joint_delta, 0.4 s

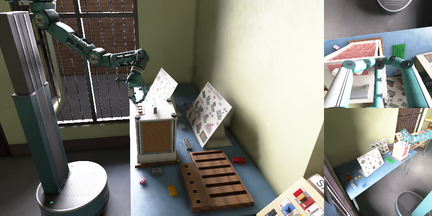R joints 14 50 52 -41 -108 -86, 578 -192 1055, 0 0 -100, 47 88 0, 20, tips 0 -16 150, 18 10 151, -15 9 151. Torso joints 828. Base. Camera 741 -1306 1565, -2 90 -44, 100 2 -1

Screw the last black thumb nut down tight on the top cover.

R500501498501497507505t500497500i502501500m498502500 B500500500
